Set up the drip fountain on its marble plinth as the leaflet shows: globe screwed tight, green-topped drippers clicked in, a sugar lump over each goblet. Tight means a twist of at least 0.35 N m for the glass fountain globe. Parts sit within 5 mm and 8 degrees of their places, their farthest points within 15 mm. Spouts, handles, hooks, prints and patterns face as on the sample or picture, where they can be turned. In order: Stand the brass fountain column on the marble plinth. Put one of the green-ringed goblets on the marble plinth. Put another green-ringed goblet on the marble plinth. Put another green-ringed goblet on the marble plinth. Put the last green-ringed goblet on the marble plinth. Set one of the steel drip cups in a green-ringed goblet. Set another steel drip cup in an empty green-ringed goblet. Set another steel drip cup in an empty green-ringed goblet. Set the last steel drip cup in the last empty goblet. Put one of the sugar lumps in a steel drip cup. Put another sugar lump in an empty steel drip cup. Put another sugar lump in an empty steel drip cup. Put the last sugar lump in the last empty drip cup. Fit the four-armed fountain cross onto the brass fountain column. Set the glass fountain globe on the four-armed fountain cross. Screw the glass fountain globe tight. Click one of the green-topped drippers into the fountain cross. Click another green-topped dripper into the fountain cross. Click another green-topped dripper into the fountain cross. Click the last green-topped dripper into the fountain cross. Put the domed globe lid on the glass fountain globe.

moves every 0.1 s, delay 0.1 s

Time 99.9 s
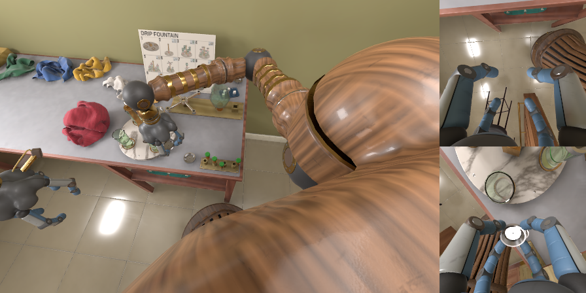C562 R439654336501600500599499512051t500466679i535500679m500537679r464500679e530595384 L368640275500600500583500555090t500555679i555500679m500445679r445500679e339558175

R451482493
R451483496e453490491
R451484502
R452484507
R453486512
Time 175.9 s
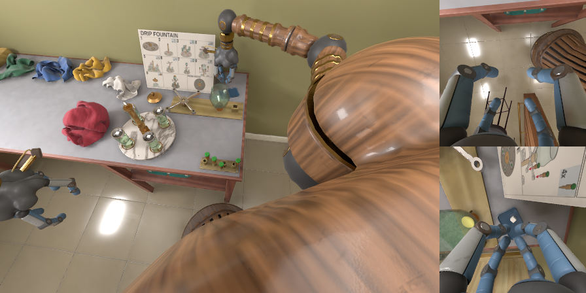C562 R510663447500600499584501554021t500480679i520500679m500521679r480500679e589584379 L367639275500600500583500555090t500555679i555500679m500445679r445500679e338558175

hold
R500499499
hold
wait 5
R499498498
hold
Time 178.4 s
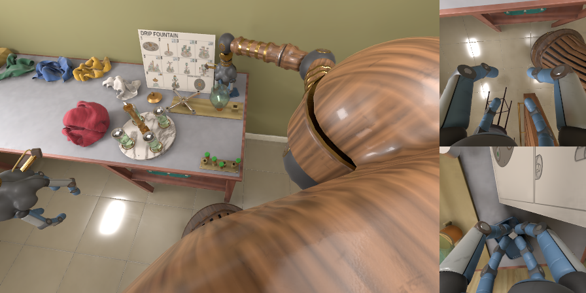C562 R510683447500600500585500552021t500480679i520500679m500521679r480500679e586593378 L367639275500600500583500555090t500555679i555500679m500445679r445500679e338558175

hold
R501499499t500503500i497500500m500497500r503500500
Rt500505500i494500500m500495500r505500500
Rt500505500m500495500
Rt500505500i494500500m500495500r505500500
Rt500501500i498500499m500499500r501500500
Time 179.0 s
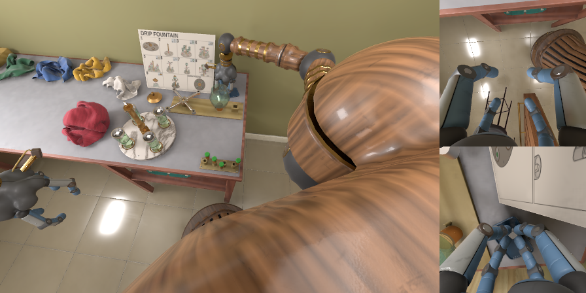C562 R510683447500600500586500552014t500484679i516500680m500517679r483500679e586593378 L367639275500600500583500555090t500555679i555500679m500445679r445500679e338558175

R500498499t500503498i494500496m500495497r505500497
R500492499t500506496i489500494m500490494r510500494
R500482499i490500494
R496470498500502500500r509500495
R490461497500504500500e496486505
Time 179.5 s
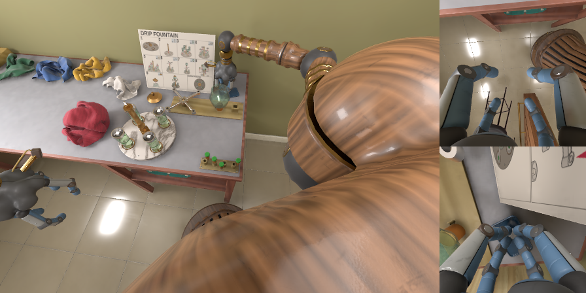C562 R509678447500600500586500551011t500485679i515500679m500516679r484500679e587589378 L367639275500600500583500555090t500555679i555500679m500445679r445500679e338558175

R479458495500505500500i491500495
R469462493500506500500
R460469490500506500500
R456476488500506500500
R453482487500507500500
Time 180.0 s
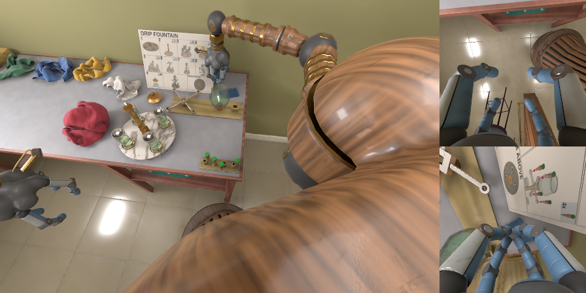C562 R493658444500600501591500542011t500485678i515500679m500516679r484500679e578581384 L367640275500600500583500555090t500555679i555500679m500445679r445500679e338558175

R453486486500507500500
R453490483500507500500
R452492482500507501500
R452493481500507501500e460503506
R453494480500507500500
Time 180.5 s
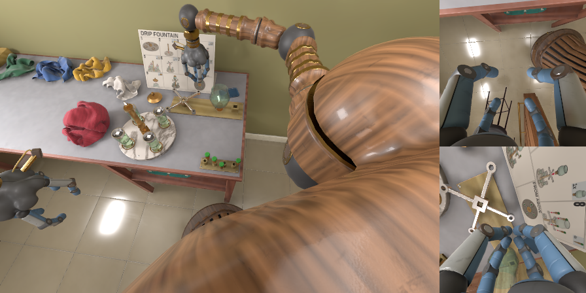C562 R467652435500600501596500529011t500485678i515500679m500516679r484500679e558579388 L368640275500600500583500555090t500555679i555500679m500445679r445500679e338558175

R454495479500507500500
R454495478500507501500
R454496476500507501500
R455495476500508501500
R456495475500508501500
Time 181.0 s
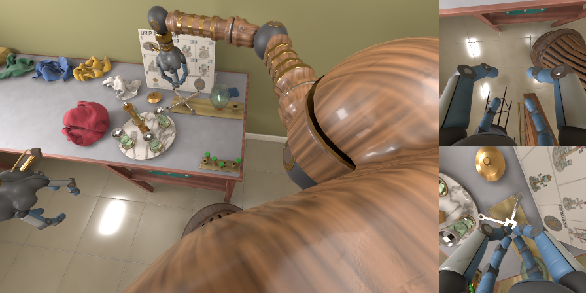C562 R441650423500600500599500515011t500485678i515500679m500516679r484500679e538578389 L368639275500600500583500555090t500555679i555500679m500445679r445500679e339558175

R457495474500507500500
R457495473500507500500e457501493
R457495471501507501500e460504491
R459496471501506501500e461502490
R460495470500506501500
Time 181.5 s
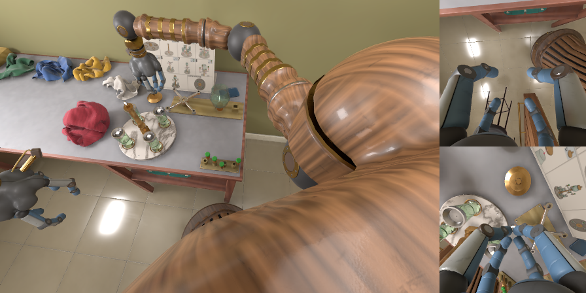C562 R416648409500600500600500501011t500485678i515500679m500516679r484500679e516578385 L368640275500600500583500555090t500555679i555500679m500445679r445500679e339558175

R460496470500506501500
R461498469500506500500
R465502471500505500500
R470506475500504501500
R481510484501503501500
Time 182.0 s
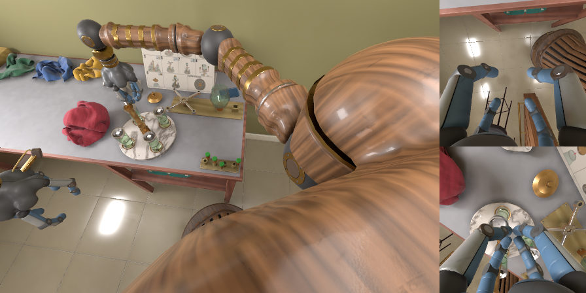C562 R394648393501600500600499490011t500485678i515500679m500516679r484500679e497577378 L368640275500600500583500555090t500555679i555500679m500445679r445500679e339558175

R491511492501502501500
R498506497500501501500
Ri492500496
R502499499
R502499499500500500500
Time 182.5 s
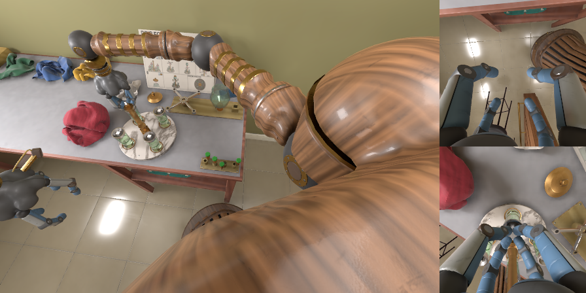C562 R390651389500600501599500487011t500485678i515500679m500516679r484500679e494578376 L368639275500600500583500555090t500555679i555500679m500445679r445500679e339558175

hold
hold
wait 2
R502499500
R503499500
hold
